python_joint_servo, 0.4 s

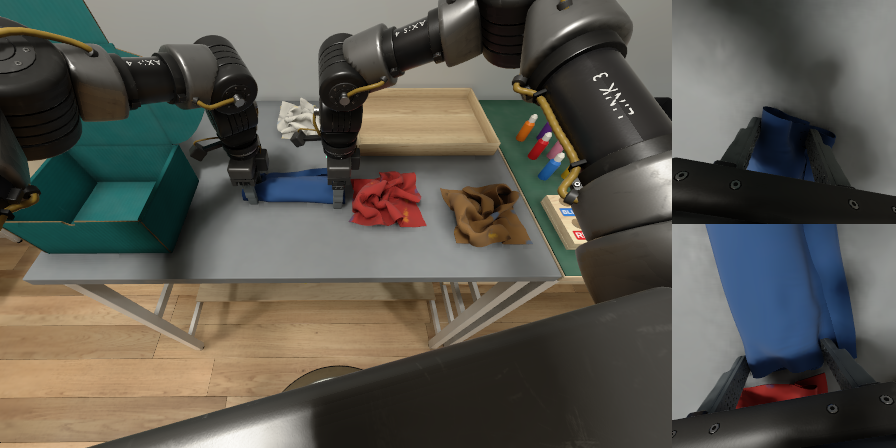R joints 106 12 -124 91 -58 14 91, 559 -129 13, 2 2 -100, 98 -22 1, 84. L joints 100 -1 -117 68 -69 18 57, 603 61 15, 3 3 -100, 98 -22 2, 53. Torso joints 630. Base. Head -14 55. Camera 120 -17 515, 56 -14 -82, -24 -97 0
right.servo_j([1.850, 0.214, -2.157, 1.591, -1.015, 0.248, 1.591])
right.gripper.move(0.084)
left.servo_j([1.750, -0.015, -2.050, 1.184, -1.202, 0.306, 0.996])
left.gripper.move(0.053)
torso.move(0.630)
base.move(0.000, 0.000, 0.000)
head.move(-0.243, 0.961)

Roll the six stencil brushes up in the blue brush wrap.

right.servo_j([1.848, 0.214, -2.157, 1.582, -1.015, 0.261, 1.584])
right.gripper.move(0.076)
left.servo_j([1.748, -0.021, -2.053, 1.171, -1.205, 0.316, 0.990])
left.gripper.move(0.047)
